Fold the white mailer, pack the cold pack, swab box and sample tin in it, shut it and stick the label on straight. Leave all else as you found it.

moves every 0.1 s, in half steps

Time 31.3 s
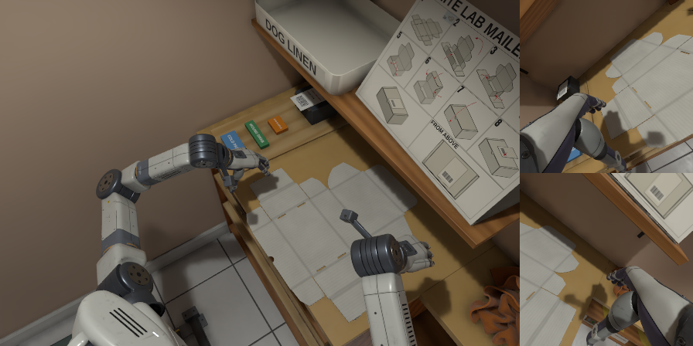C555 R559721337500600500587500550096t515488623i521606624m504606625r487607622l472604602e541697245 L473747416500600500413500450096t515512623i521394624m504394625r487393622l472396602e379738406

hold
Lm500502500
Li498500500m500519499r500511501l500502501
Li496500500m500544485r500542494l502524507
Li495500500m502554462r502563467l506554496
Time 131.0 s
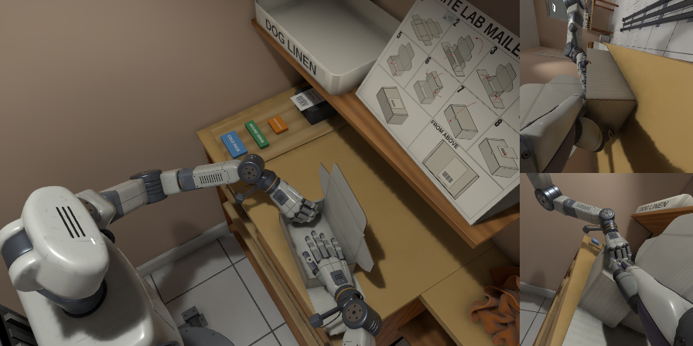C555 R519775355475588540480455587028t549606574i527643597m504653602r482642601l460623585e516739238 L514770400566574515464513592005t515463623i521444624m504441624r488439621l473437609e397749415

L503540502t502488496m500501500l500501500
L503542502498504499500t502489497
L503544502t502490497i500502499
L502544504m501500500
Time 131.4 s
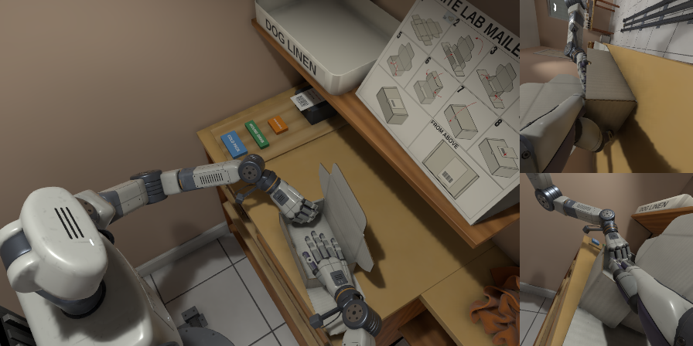C555 R519775355475588540480455587028t549606574i527643597m504653602r482642601l460623585e516739239 L514771400565575514464514592006t513464623i521444624m504441624r488439621l472437609e398749415

Rt500501500 L502544504t503490497
Lt503491497
Lm499500500
Rt500499500 L505544504
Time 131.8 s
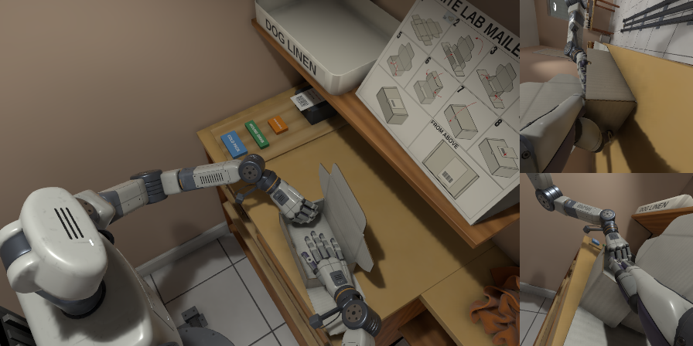C555 R519775355475588540480454587027t551606574i527643597m504653602r482642601l460623585e516739238 L514771400564575514464513592006t513464623i521444624m505441624r488439621l472437610e398749415

Rt502498500 Li500501500
Rt501499500
Rt501500501
Rt501500501
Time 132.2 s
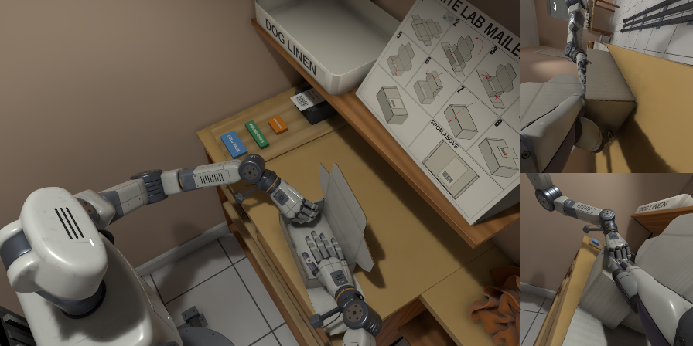C555 R519775355474588540480455587028t552605573i527643597m504653602r482642601l460623585e516739239 L514771400564575514464514592007t512464623i521444624m504441624r488439621l472437609e398749415

Rt498500501r500499500 L505536504t502496499i500501500
Rt500499501r500503496 L505524504t501500500i500500499r500501500l501500500
L505514504t500502500i500498500m500498500r500498500l500498500
Rt501499500 L505508504t500503500i500496500m500496500r500495500l500496500
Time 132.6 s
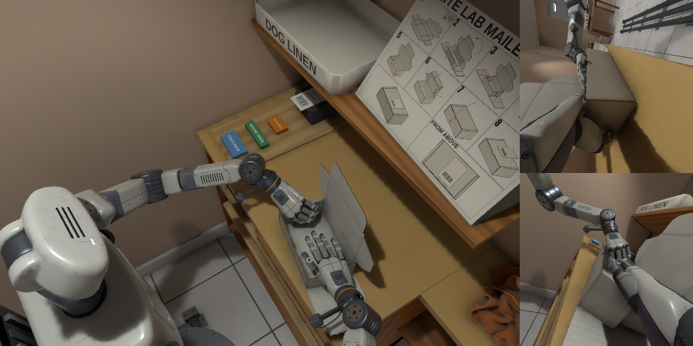C555 R519775355475588540480455587029t553605574i527643597m504653602r483641602l460623585e516739238 L514771400564576514465513593009t512466623i521443624m504440624r488439622l473437610e398749415

Rt501499500 L505506504r500496500
Rt499500500 Lt500502500
Rt501500500 L502510504t503497501i500501501m500503501r500505500l500506500
L502514504t503498501i500501501m500503501r500505500l500506500
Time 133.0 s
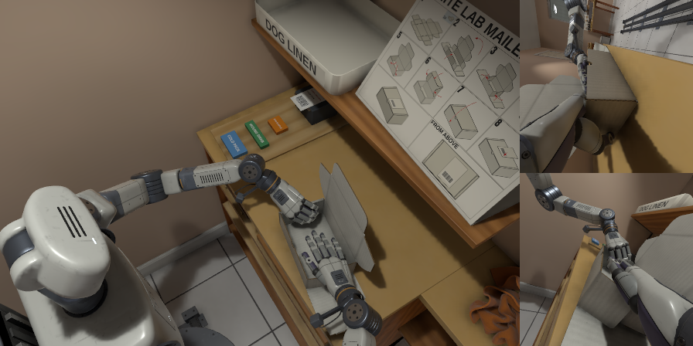C555 R519775355475588540480455587029t553605574i527643597m504653602r483642601l460623585e516739238 L514770400566574514465514593014t513467623i521440624m504438625r487436622l472435610e397749415

Rt500500501 Lt502497501i500502501m500504501r500505500l500506500
Rt498500500 Lt501501500i500504500m500505500r500505500l500501500
Li500504500m500505500r500505500
L504516505i500505500m500506500r500500499
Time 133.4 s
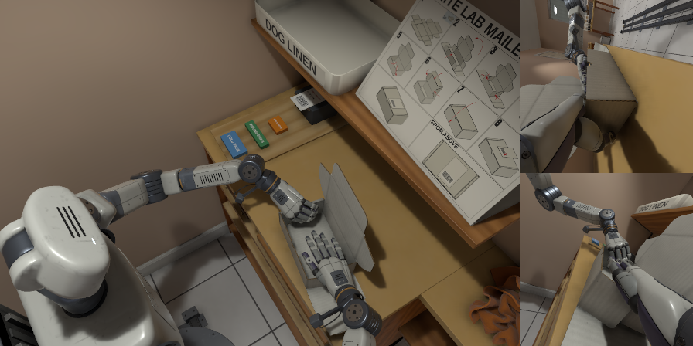C555 R519775355475588540480455587029t552605574i527643597m504653602r483642601l460623585e516739238 L514770399566574513466514593009t514467624i521444625m504443626r487442622l472439610e397749415

Rt501500501 Li500504500m501500500r500499499
Rt502499501 Li500505500
Rt500500501 Lt501492498i500503498m500504498r500501500l500502499
Rt498500500 L504518505t502484495i499507496m500507497
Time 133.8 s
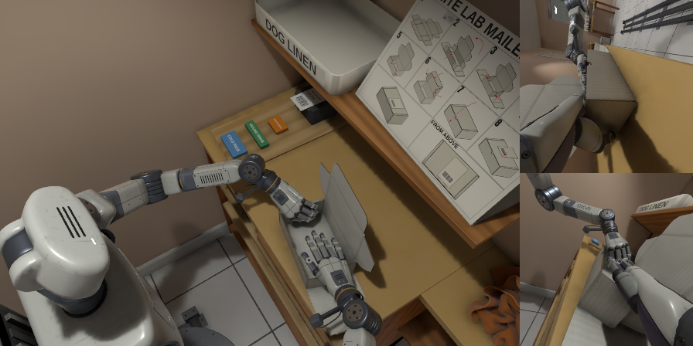C555 R519775355475588540480455587029t553605574i527643597m504653602r483642601l460623585e516739238 L514770399566574513466514593007t515467624i521446626m504444626r487441621l472439610e398749415

Lt503477492i499511495m500509497r501502499
Lt503479492r501503499
Rt501500501 Ll501502500
Lt502481493i499509496r500502500
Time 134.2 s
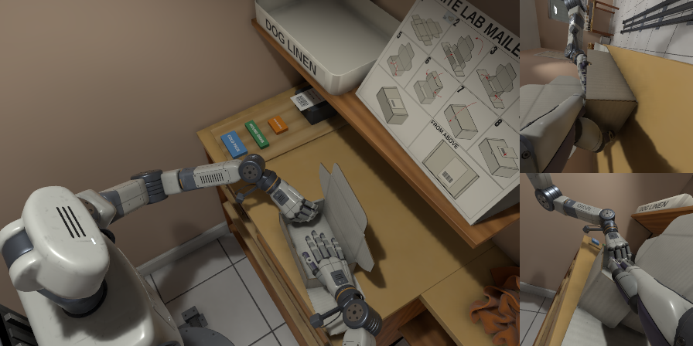C555 R519775355475588540480455587028t552605574i527643597m504653602r483642601l460623585e516739238 L514770399566574513465514593005t515465624i522447625m504445626r488442621l472439609e398749415

Rt499500500r500499500 Lt502485495i499507497m501506497
Rt498500500r500503496 L502520507t502487496i499506498
L502522507t502489497i499505498
Rt497501500 L502526507t501490497m500505498
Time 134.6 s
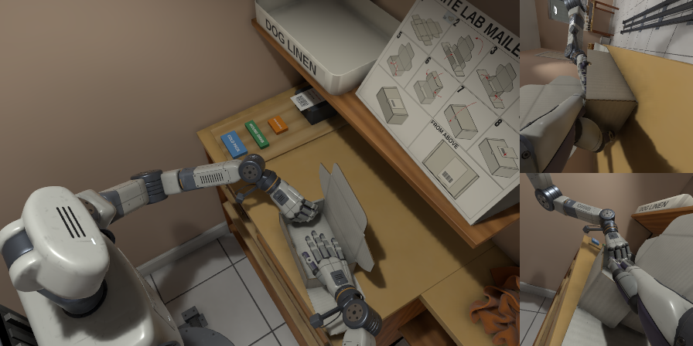C555 R519775355475588540480455587028t551605574i527643597m504653602r483641602l460623585e516739238 L514770399566574513466514593005t515466624i521447625m504445626r488442622l472440609e398749415

Rt498501500 L502532507i499505498
L502536507t501491497i499504498
L502540507m500504498
Rt499500501 L502542507
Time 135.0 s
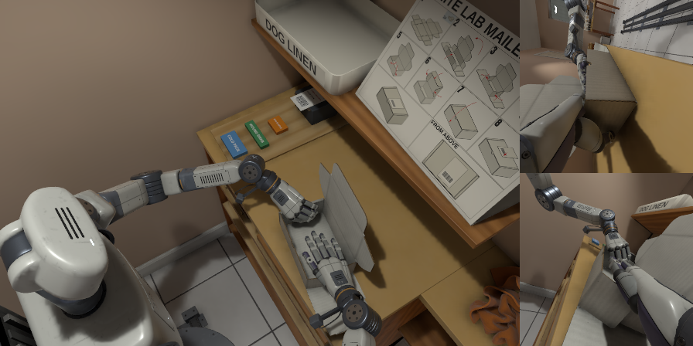C555 R519775355475588540480455587027t550606573i527643597m504653602r483642601l460623585e516739238 L514771399565575513465514593006t514466624i520447625m504445626r488442622l472440609e398749415

L502544507t502492498
L502546507i500503499
Rt500499501
Rt501499501
Rt503498501
hold
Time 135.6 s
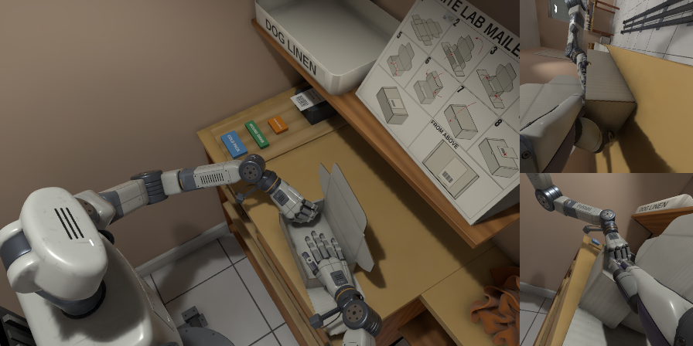C555 R519775355475588540480455587028t551605574i527643597m504653602r483642601l460623585e516739239 L514771399565575513465514593006t513466624i520446625m504445626r488442622l472440609e398749415

Rt501499500
hold
hold
Rt502499500 L502542507l500501500
Rt502500500 L502530507t501496499i500502499m500502499r500501500
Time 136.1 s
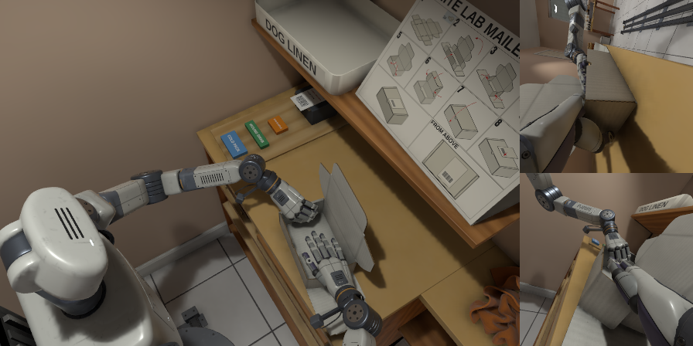C555 R519775355474588540480455587029t551604574i527643597m504653602r483642601l460623585e516739239 L514771399565575513465514593006t513466624i520446625m504445626r488442622l472440609e398749415

Rt503499500 L502516507t500501500i500499500m500499500r500499500l500499500
R498528503502498507500t501500500 L502508507t500503500i500498500m500498500r500498500l500498500
R496526502501498508500 L502502507t500504500i500496500m500496500r500495500l500497500
R494522501500500510500r500499500 L504502505t501506500i500491500m500491499r500494500l500493500
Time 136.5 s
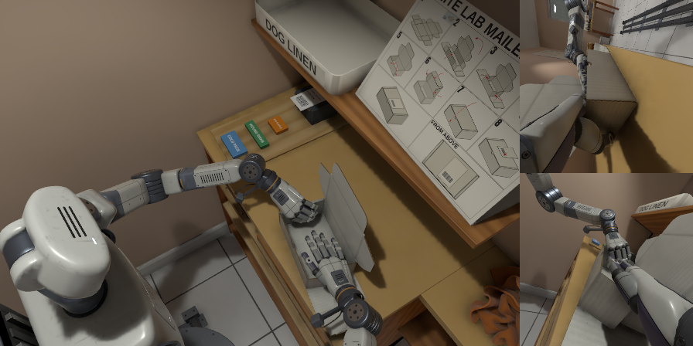C555 R519775355473588540480455587029t554604574i527643597m504653602r483642601l460623585e516739239 L514770399565575513465514593011t513469624i521443625m504442626r488439622l472438610e398749415

R494520498500500510500r499503496 Lt501502500i500491500l501495500
Lt502500500i500494500m500495499
R496520499t499500500 Lm500499500
R497520500501500508500 Lm500501500
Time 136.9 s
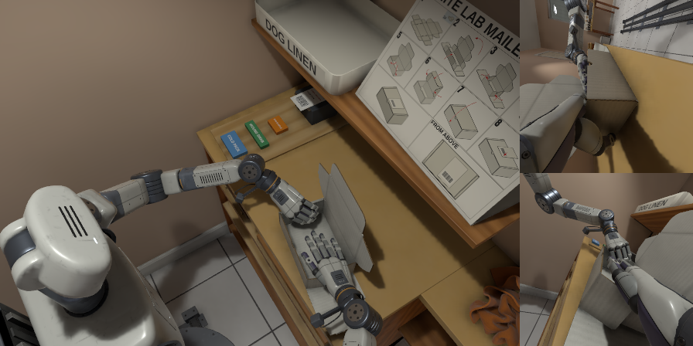C555 R519775355472588539481455587029t553605574i527643597m504653602r482642602l460623585e516739238 L514770400566574514465514593021t515471624i521435625m504434625r488435622l473433610e397749415

Rr500503496
Rt501500500
R498522503502500504500 L502506504500500500500
R498524509503498500500 L504506505501500506500
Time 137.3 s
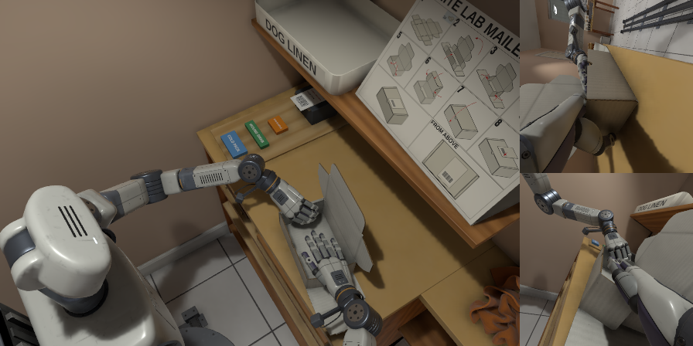C555 R518775355472587540481454587029t552605574i527643597m504653602r483642601l460623585e516739238 L514770400566574514465514593021t515471624i521435625m504435625r488435622l473433610e397749415

R497524513502498497500t499500500 L505506504500502513500t500502500i500499500m500499500r500499500l500499500
R496524515 L507504500501502521500
R495522514 L511504496500502526500t500504500i501496500m501496500r500496500l500496500
R493520512502500504500t501500500 L510502493501502528500i501496500m501496500
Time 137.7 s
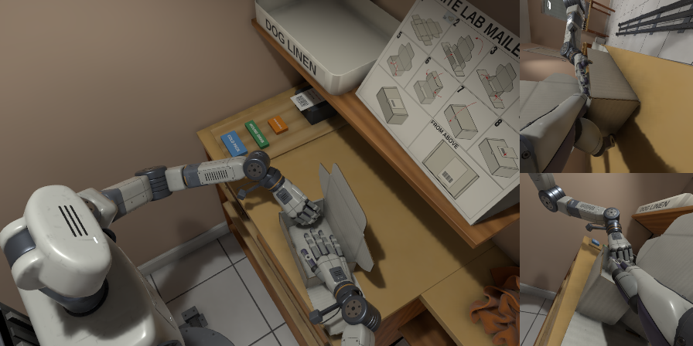C555 R518775357474588540480454587029t551605574i527643597m504653602r483642601l460623585e516740240 L515771399557581514465509593025t515473624i521433625m504433625r488433622l473431610e402746417

R496500502e500498497 L509504495500502526500t500505500i501493500m500494500r500495500l499495500
R501470486e506480479 L509504495502502524500m500497500
R508444463t499500501 L508504493502502524500t500506500i500493500m500495500r500495500l500495500
R516436439 L506502492503500525500i499495500m500497500
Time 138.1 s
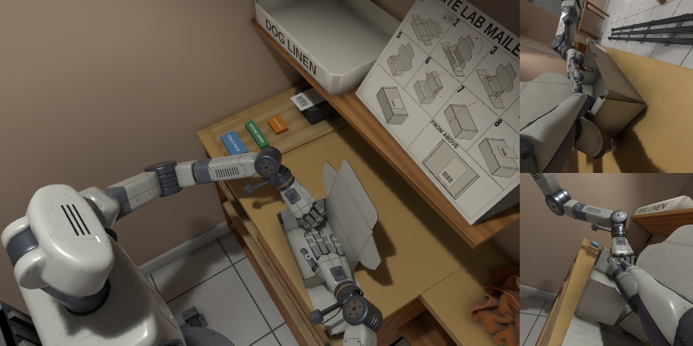C555 R519770355473587540480454587029t552605574i527643597m504653602r483642601l460623585e517737237 L516772398543589514465502594037t515478624i522425625m504427625r488427622l472426610e410742417

R520444422t502499501 L505502491503500522500t500506500i499496500m500494500r500494500l500494500
R522452416t503499500 L506504492502500517500i500499500
R523454417t503499500 L505508494500500510500m500496500
R523458417 L502514497
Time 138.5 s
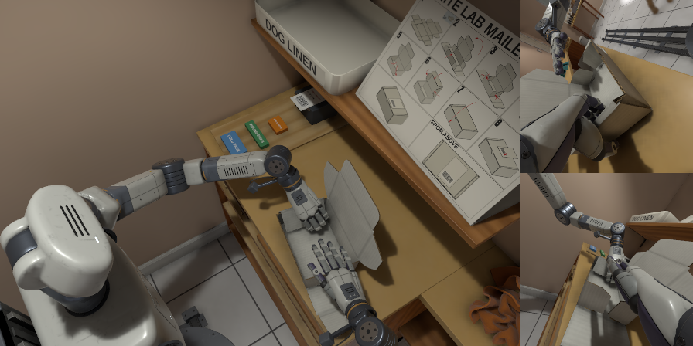C555 R523760339473587541480453586029t554604574i527643597m504653602r483642601l460623585e515728224 L517772397532594515465497594047t514484624i521423625m504421625r488422622l472420610e416738416

R518466433 L498516499t501501501
R511482463 L498516499502500501500i500499501
Lm500501500
Lt501499500i501498501m500502500
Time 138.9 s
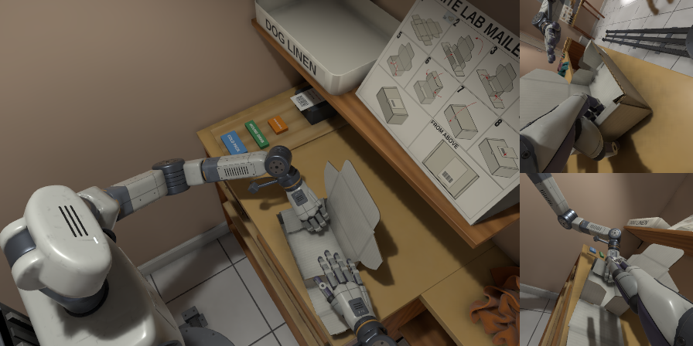C555 R525755331473587541480453586030t555604574i527643597m504653602r483642601l460623585e513723217 L516772396532594514465498594049t515485625i520424625m504420625r488422622l472420610e417738416

hold
R500504507 Li502497501m500503500
R490516533502500494500e510512520
R481528564503500487500 Lt500499500i502496501
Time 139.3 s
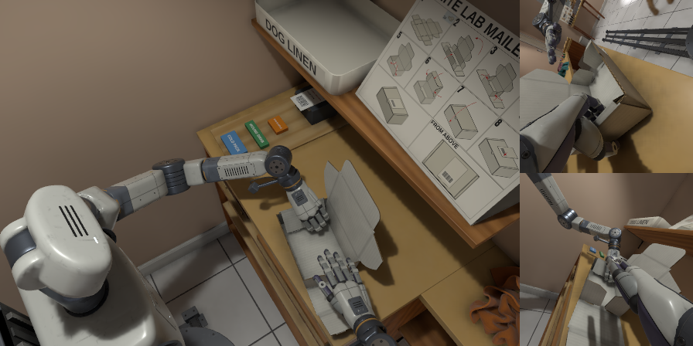C555 R524756333473587541480453586030t555604574i527643597m504653602r483642601l460623585e514724218 L517772396532594514465498594047t515485624i520424625m504421625r488422622l472420610e417738416

R474534586502500484500 Lm500503500
R475536589504500485500 Li502495501
R476548580504500485500
R479558567504500488500
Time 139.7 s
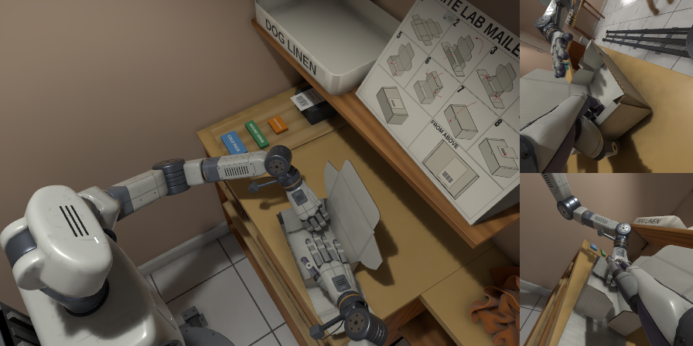C555 R520763349482589543475454585030t555604574i527643597m504653602r483642601l460623585e517732230 L516772397532594514465498594047t515484624i520424625m504422626r488422622l472420610e417739416

R486558545502500491500 Li503495501
R493548522
R500534507 Li503494501m499503499
R502522501 Lt500499500
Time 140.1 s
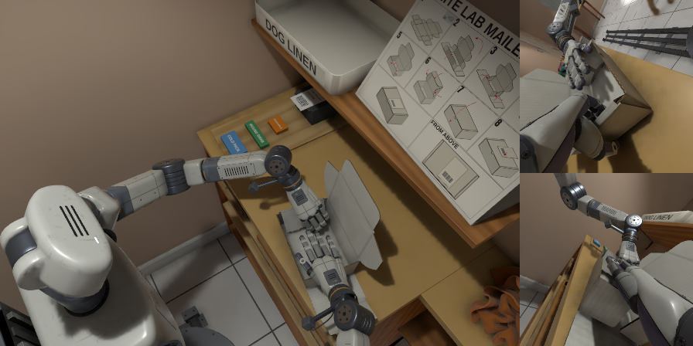C555 R517773355486589544473454585030t555604574i527643597m504653602r483642601l460623585e516737235 L517772397532594514465498594047t515484624i521424625m504422626r488422622l472420610e417739416

R507514500
R509512502t499501500 Lm500502499
R510512503 Li502494501
R509512505t501500500
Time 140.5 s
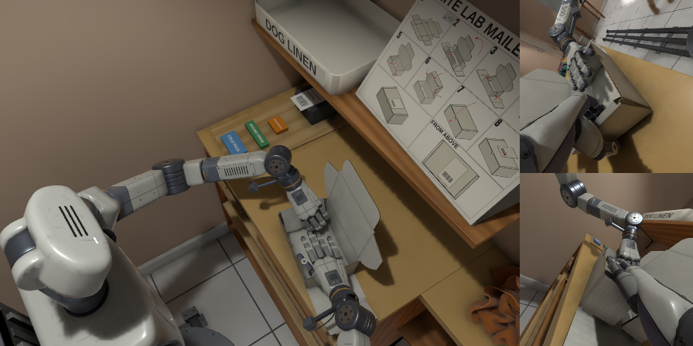C555 R519774355486589544473454585029t555604574i527643597m504653602r483642601l460623585e515738236 L517772397532594514465498594046t515484624i521423626m503423625r488422622l472420610e417739416

R510510503t501500500 Li502493501m501501500
R510510503t502499500 Li502493500
hold
Li502493500
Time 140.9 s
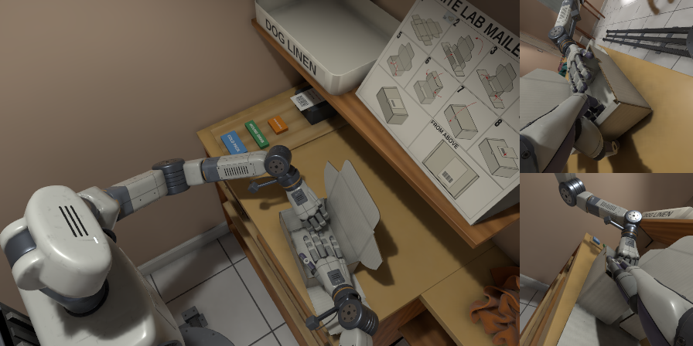C555 R520774355486589543473454585030t556604574i527643597m504653602r483642601l460623585e516739237 L517772397532594514465498594046t515484624i521423625m504423625r488422622l472420610e417739416

hold
R500508500t500500501 Li502493501
Lm500501500
L498516499500500497500t500495499i501500500r500506500l500506500
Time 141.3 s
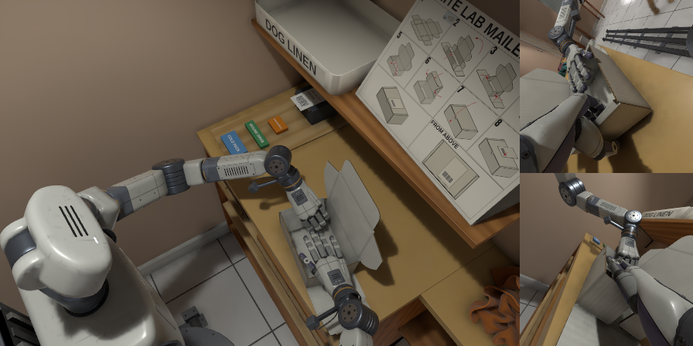C555 R520774356486589543473454585029t555604575i527643597m504653602r483642601l460623585e516739237 L517772397532594514465498594046t515484624i521423625m504423625r488422622l472420610e417739416

R500506500t499500500 L497512500494500488500t500492499i500503500m500502500
R498506499t497501500 L493508502491500478500i500503500
R498504499 L492504504490500474500i500504500m500503500r500502500
R498504499t500500499 L495500504488500476500t502494499i500504499m500504499r500502500l500502500
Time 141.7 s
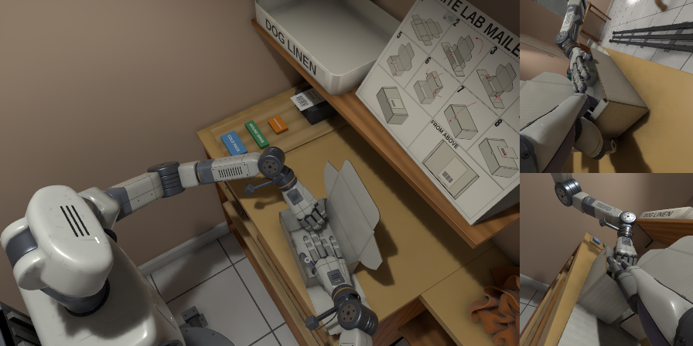C555 R520774355486589543473454585028t553605575i527643597m504653602r483642601l460623585e516739236 L516772397542590509465507593040t514479624i521426625m504423625r488427622l472426610e411743416

Rt502499500 L498494506483500482500t502494500i500504500m500505499r500503500l500503500e473514499
Rt505498500 L498490506485500491500t502492499i500504499m500505499
Rt503499500 L500488507t502491498i500506499
Rt502499500 L500492507t501490498i499509498m500504499r500502500l500502500
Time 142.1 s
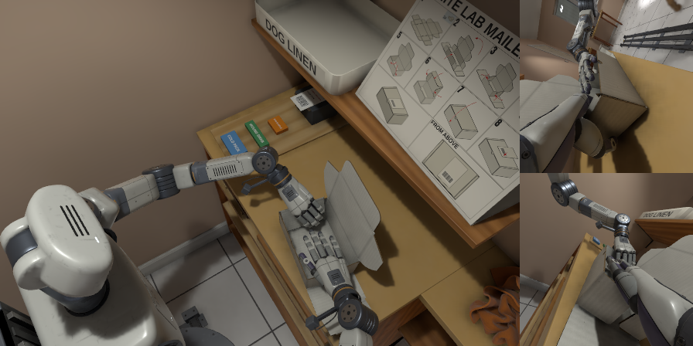C555 R520774355486589543473454585030t555604574i527643597m504653602r483642601l460623585e516738236 L516770397549587502466518592034t515476624i521427625m504428625r488430622l472428610e407744416

Rt502499500 L500496507503500500500t501489498r500502500
L500498507504500501500t501489498i499509498m500504499r500503499
Rt501500500 L498498509506500502500t501489498i500510498m500505499r500504499
R497508500t501500500 L498500509t501488497i500512498r500504499l500501500
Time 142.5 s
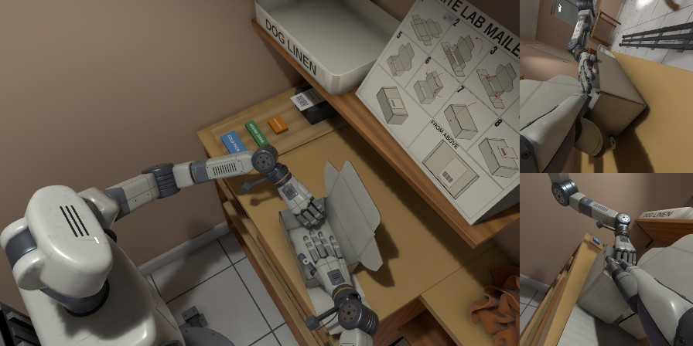C555 R520774355486589543473454585030t557603574i527643597m504653602r483642601l460623585e516738236 L515770398549587503466515593031t515474624i521428625m504429624r487431622l472430610e407744417

Rr500499500 L498500509t501486497m500505499
Rr500503496 L498502509504498495500t501484496i499512498m500505499r500503499l500502500
L497504510507496488500t501483496i499513497m500506499r500503499
Rt500500501 L497506508509496479500t501482495i499514497r500504499
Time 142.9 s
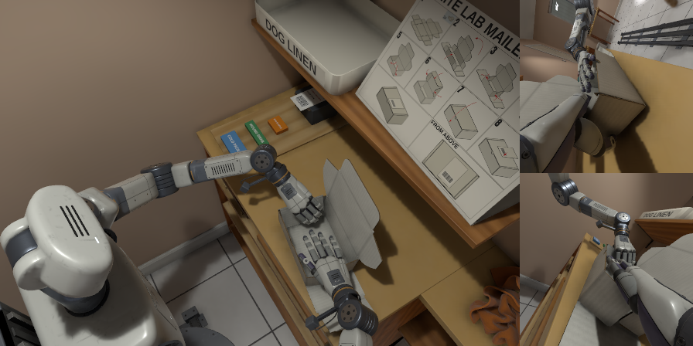C555 R520774355486589543473454585030t556604574i527643597m504653602r483641602l460623585e516738236 L515770400551586506466514593029t516473624i521429625m504430625r487432622l472432610e405744417

L498504503508496476500t501481494i500515496m500507498l500501499
Rt501499500 L499504502508496476500t501480494i500516496m500508498l500502499
Rt500500501 L499506502507496478500t502478494l500501500
Rt502499500 L499506502506496482500t501477493i499517496r501503499
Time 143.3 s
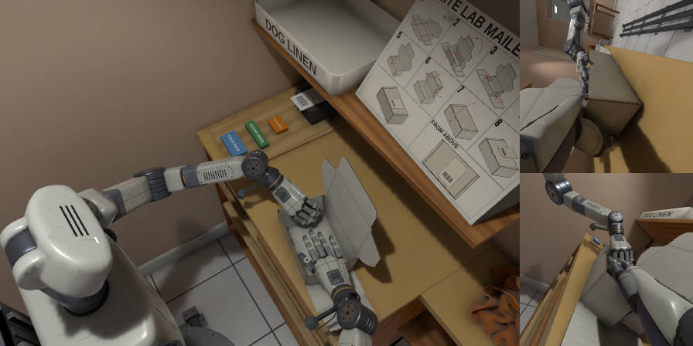C555 R520774355486589543473454585029t555604575i527643597m504653602r483642601l460623585e516738236 L515770400563577512466514593028t516473624i522430625m504431625r487434621l473433609e399748416

Rt502499500 Lt501476492
Lt500473491i499519495m501508497l500502500
Rt500500499
Lt501471489i499519494m501509497l500501500
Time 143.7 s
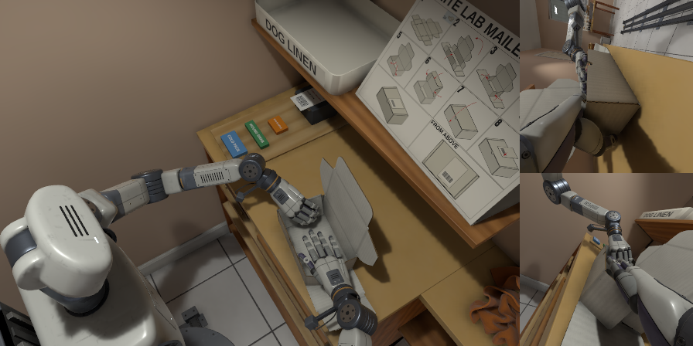C555 R520774355486589543473454585030t555604574i527643597m504653602r483642601l460623585e516738236 L515770400566574513466514593027t517473624i522430625m504432625r488434621l473435609e397749415

hold
Rt500499500 Lt501470488i498520494m500509497
Rt502499500 Lt501469488i498521494
R502508504t502499501 Lt501468487m500510496r500503500
